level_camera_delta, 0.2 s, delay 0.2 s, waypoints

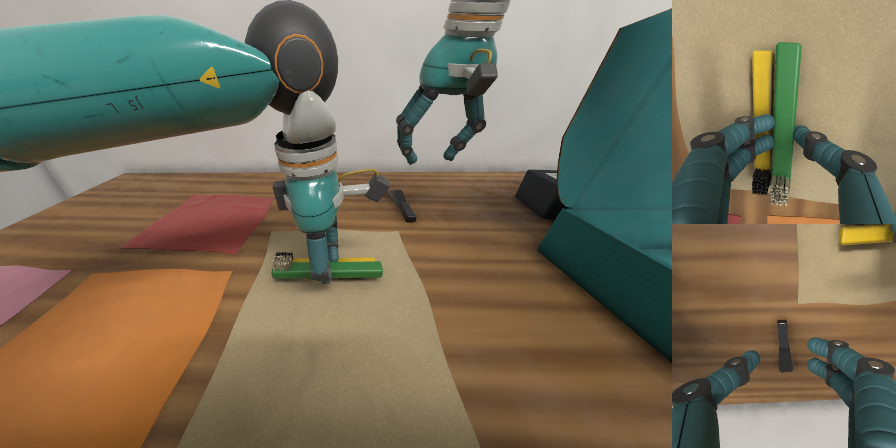R 155 100 372, 0 98 21, -100 0 -1, 47, tips 0 -33 146, 12 31 147, -12 31 147. L -15 224 237, 8 99 8, 1 8 -100, 17, tips 0 17 146, 12 -17 146, -12 -17 146. Base. Head 0 33. Camera 1058, 0 55 84, 100 0 0

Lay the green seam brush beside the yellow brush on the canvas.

R500500500500500500501t500500500i500500500m500500500 L500500500501500500507t500504500i500496500m500496500 B500500500 E500500
